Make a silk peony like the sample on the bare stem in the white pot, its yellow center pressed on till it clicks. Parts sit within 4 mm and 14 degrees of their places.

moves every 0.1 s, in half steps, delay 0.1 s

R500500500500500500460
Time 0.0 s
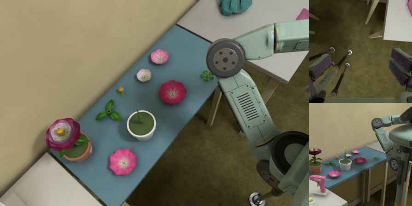C561 R613676361483597515558497581120e535636352

R488496508500498500460
R468488521499496498460
R440486529499494498460
R412490528499490498460e430540475
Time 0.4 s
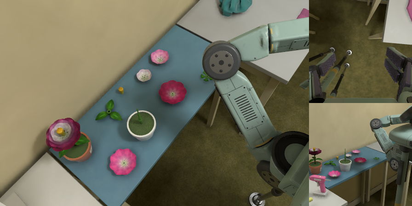C561 R610675363484598515557497582105e532637351

R396496521501488497460e420544460
R391502518501488497460e416528429
R389504514499486498460e421510404
R391504510499486498461e432512406
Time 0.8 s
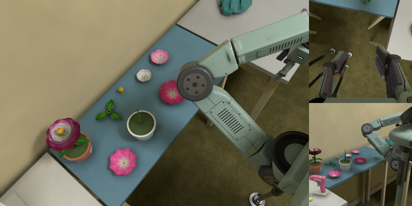C561 R585674369486598513549496587064e515645341

R391506510499486498500e441514405
R392508508499486498500e453510401
R389510507499484498500e462506398
R392510508501484497500e470510409
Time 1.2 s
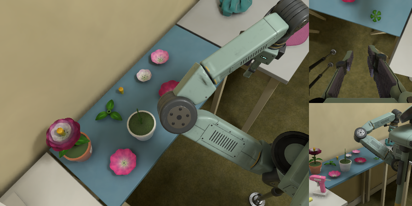C561 R561675371487599510539496592030e502648319

R391512506498484497500e480506412
R394512504498484497500e484514429
R394512504499484498500e489508433
R394514504501484497500e495504438
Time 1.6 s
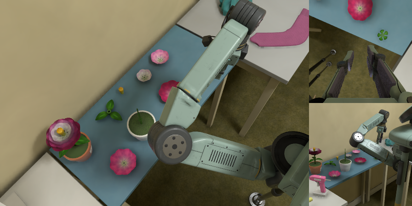C561 R537678372489599507527496596030e496651301

R394514504501484497500e493514454
R390516504499484498500
R391518503499484498500e499506467
R395520501499484498500e504494466
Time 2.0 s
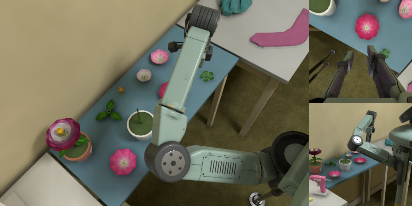C561 R513681372491600505515497599030e494654290

R395520498499484498500e500504478
R392522500501484497500
R392524500501484497500
R393524499499484498500
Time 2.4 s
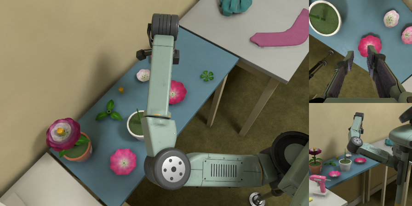C561 R493685372494600503504497600030e494655285

R395526498499484498500
R398530499499486498500
R397534497499486498500
R398536496499486498500
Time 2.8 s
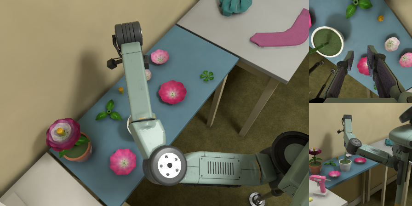C561 R466692371497600501491498600030e492659287

R399540493499486498500
R405546491500486500500
R410558488500488500500
R422566485500490500500
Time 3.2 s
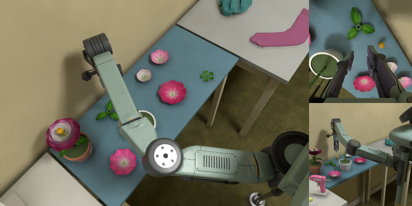C561 R444702368499600500480500598030e491664294

R443564483500490500500
R472554487500494500500
R491536494
R499514498
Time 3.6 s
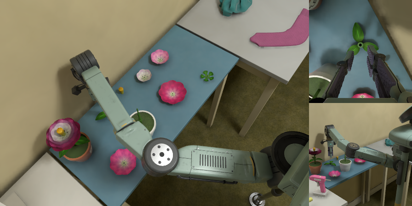C561 R434715365501600500475500597030e489671296

hold
R501500502
hold
R500500500500498500500
R500504500
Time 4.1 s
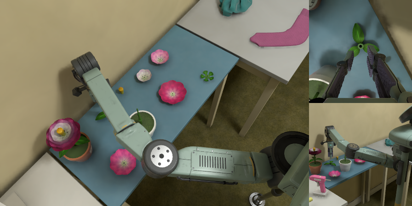C561 R434715365500600500475500597030e489672295

R500522500
R498540501
R498550501
R498550501
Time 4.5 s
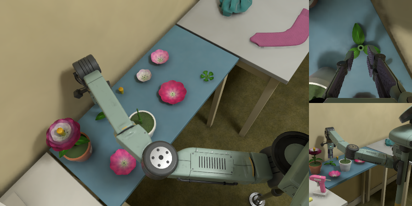C561 R434720365500600500474500597030e488674294

R500540500
R500528500
hold
hold
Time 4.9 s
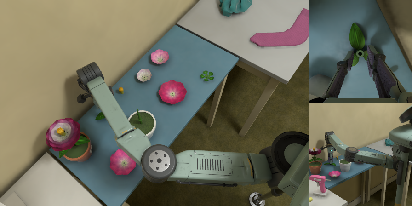C561 R434729365500600500474500597030e488678293

R499502498500500500486
hold
hold
hold
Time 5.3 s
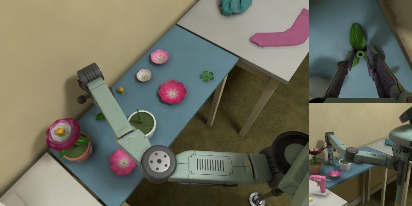C561 R434729365500600500474500597026e488679293

hold
hold
hold
hold
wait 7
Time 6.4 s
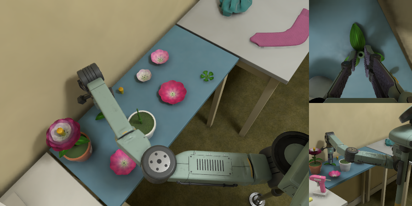C561 R434729365500600500474500597017e488679293

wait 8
R500492500
R500486500
R501484502
R501486502
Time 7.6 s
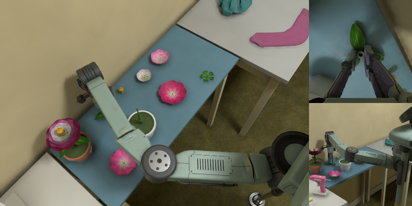C561 R434727365500600500474500597016e488678293

R500490500
hold
hold
hold
R500474500500506500500
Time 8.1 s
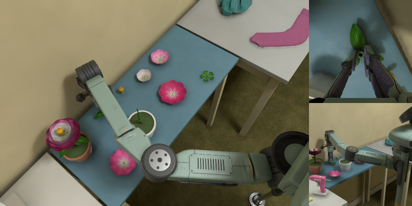C561 R434726365500600500474500597016e488677294

R502446499500512500500
R507418496500516500500
R513402491500522500500
R521398488500526500500
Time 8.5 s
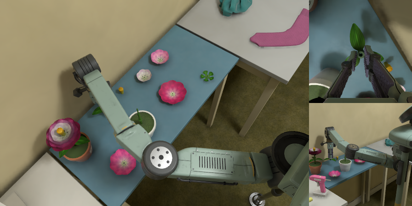C561 R434715364500600500482500598016e489671294

R528398484500526500500
R536402478500528500500e512460485
R543406474499530498500
R551414468499530498500
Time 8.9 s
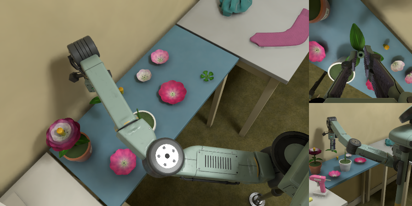C561 R440692361500600501502499600016e492661292

R560420464500530500500
R569430459500528500500
R574444455499526498500e521468442
R580470451498524497500
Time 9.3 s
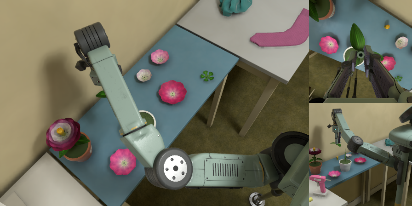C561 R453674353499600501525500597016e496653283

R579494452499522498500
R554522466499518498500e516500441
R528536484499512496500e515496458
R509528496e508498483
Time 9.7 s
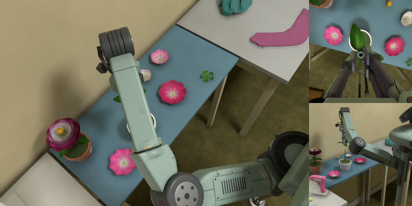C561 R468671344498600500539500592016e500650268

hold
hold
R500500500500500500500
R499502498
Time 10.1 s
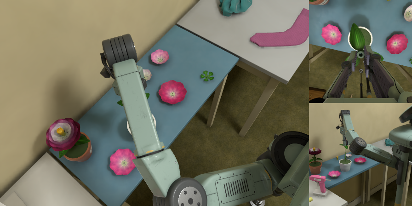C561 R470676343500600500543500590016e501650266

R499510498
R501518497
R499522498
R499522498
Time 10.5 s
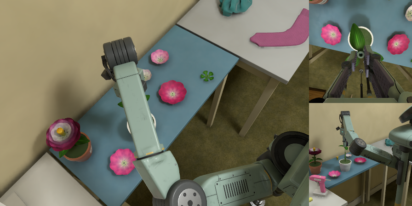C561 R470678342500600500543500590016e501651265

R500524500
R500528500
R500530500
R500528500
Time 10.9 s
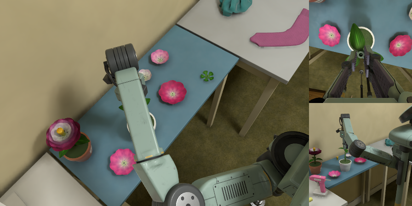C561 R470684342500600500543500590016e500653263

R500516500
hold
hold
R500502500
R498508501
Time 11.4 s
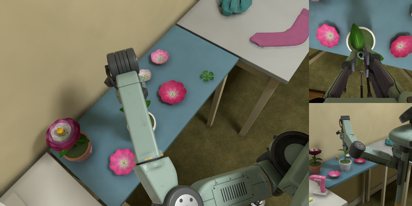C561 R470687342500600500543500590016e500655262

R498512501
R500510500
R500506500
R500504500
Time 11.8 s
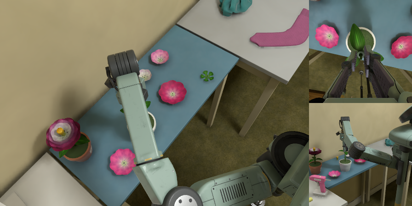C561 R470689343500600500543500590016e499656262

hold
hold
R500514500
R500528500
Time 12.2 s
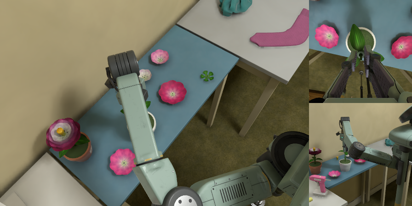C561 R470689343500600500543500590016e499656262

R500536500
R500534500
R500532500
R500528500500500500514
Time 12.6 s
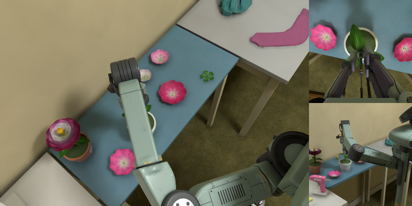C561 R470697343500600500543500591016e499660261

R500518500
hold
hold
hold
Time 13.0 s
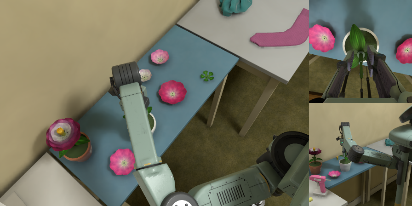C561 R470700343500600500543500590030e498661260

hold
R500472500
R500442500
R501418502
R500408500
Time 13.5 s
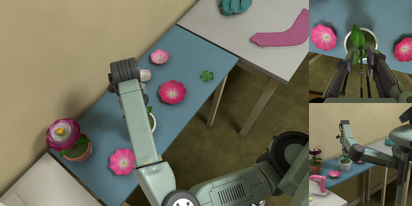C561 R470694343500600500542500591030e499658261

R500420500
R500442500
R500472500
hold
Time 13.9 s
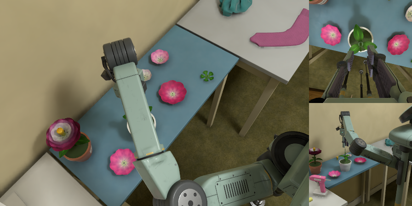C561 R470678343500600500543500590030e501650265

R500500500
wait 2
R497500499
R494500499 B499498500
R492500498 B498496500
R491500497 B497495500
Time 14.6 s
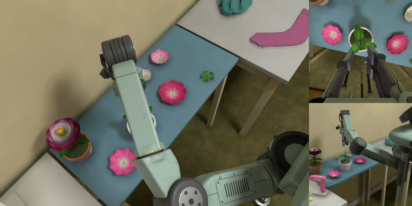C561 R469676343500600500542500591030e501650266

R488500496 B496495500
R484500494 B496493500
R482500495 B495492500
R481500496 B494491500
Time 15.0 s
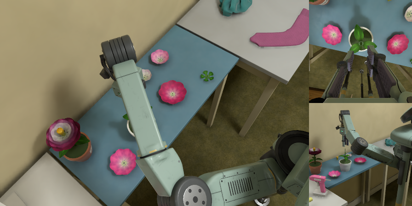C561 R469676342500600500543500591030e504650267

R478500493 B494490500
R476500492 B493489500
R474502493 B493489500
R473500492 B492488500
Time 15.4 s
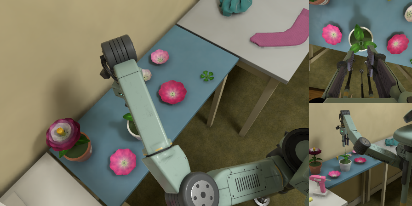C561 R470676343500600500543500590030e508650269

R471500493 B492487500
R471500493 B492486500
R470500491 B492487500
R467500491 B491486500
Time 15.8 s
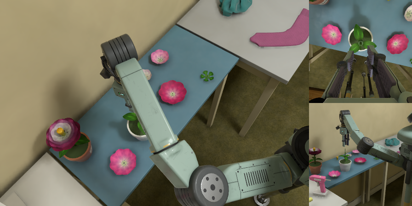C561 R470676343500600500543500590030e514651273

R468500492 B491486500
R468500492 B491486500
R470500491 B492487500
R469500490 B492487500
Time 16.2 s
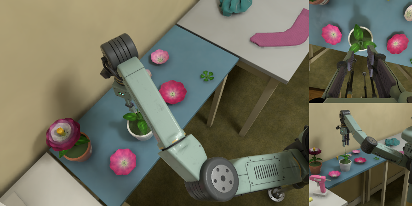C561 R470676343500600500543500590030e520651277

R471500493 B492487500
R474500493 B492487500
R473502492 B493488500
R476500492 B493489500
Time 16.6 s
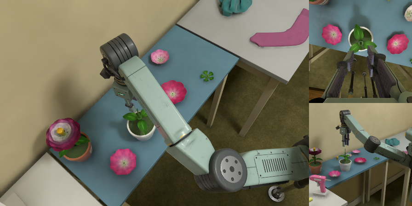C561 R470676342500600500543500590030e526652282

R477500494 B494490500
R479500495 B494491500
R482500495 B495492500
R485500496 B495493500
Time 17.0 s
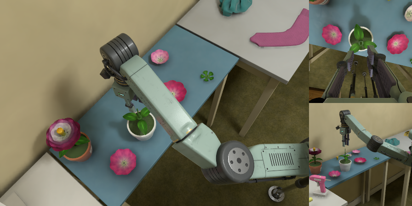C561 R470676342500600500542500591030e530652286

R486500497 B496494500
R489500498 B497495500
R492500498 B498496500
R494500499
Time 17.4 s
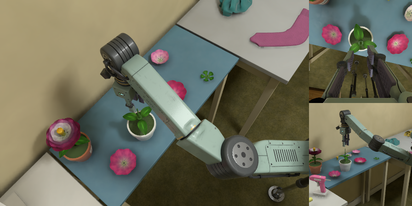C561 R470676342500600500543500590030e533652289

hold
hold
hold
hold
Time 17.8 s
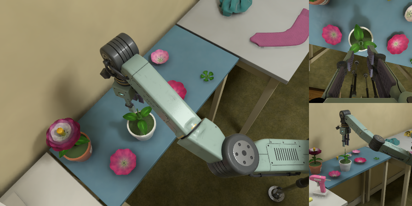C561 R470676342500600500543500591030e533652290

R518500517502500503538
R538502535507502507500
R558516550511504512500
R570534561516502516500
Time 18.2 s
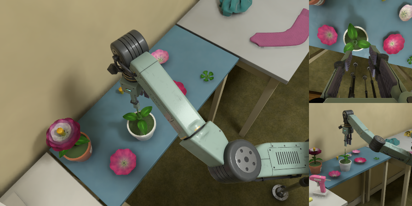C561 R475677348496600503543499590042e534652286

R575542565518502517500
R576544567519504518500
R576548567519506518500
R575550565521506520500
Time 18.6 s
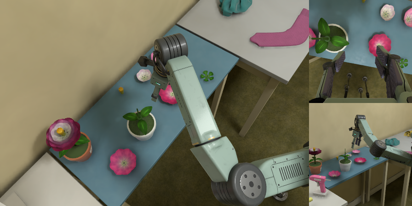C561 R490685360484598514546495589068e535656274

R572550565521504520500e497532478
R572552565522504522500
R571552566522506522500
R572554565521506520500
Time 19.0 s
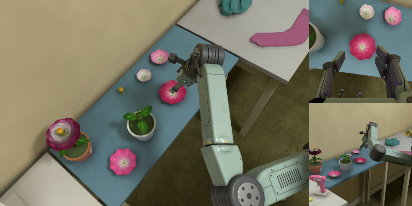C561 R508697376467589531551489586068e535662269

R572556565521506520500
R572558565521506520500
R571558563519504521500
R570560561518504519500
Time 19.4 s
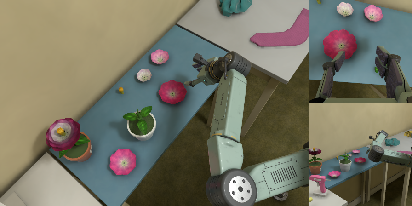C561 R524710390455577545556485582068e533665273

R566560559517506518500
R562562552516506516500
R546556539512504511500
R524544522507502507500
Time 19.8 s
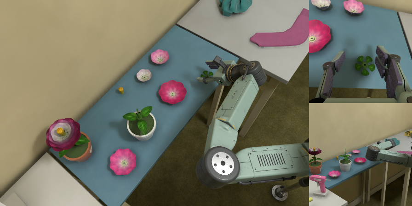C561 R538723402448565555561483578068e527671288

R511524509
R503506501
hold
hold
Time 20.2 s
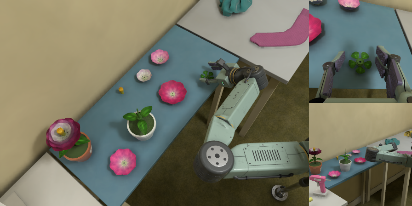C561 R540727404446563557561483577068e526676293

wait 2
R498508504
R497516507
R498518504
R500514500
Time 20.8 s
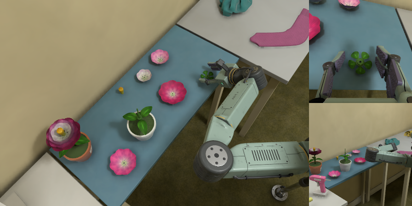C561 R539729405446563556561483577068e525677294

hold
R500502500
hold
R500500500500500500483
hold
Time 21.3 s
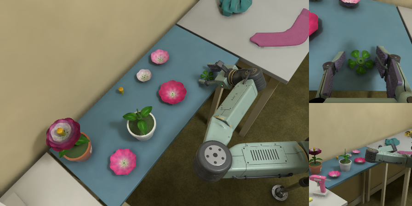C561 R539731405446563557561483577068e525678294

hold
hold
hold
hold
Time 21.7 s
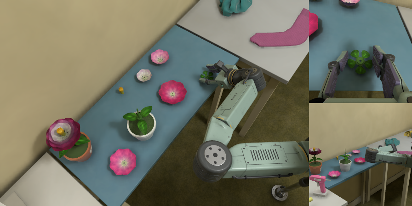C561 R539731405446563556561483577055e525678294

hold
hold
hold
hold
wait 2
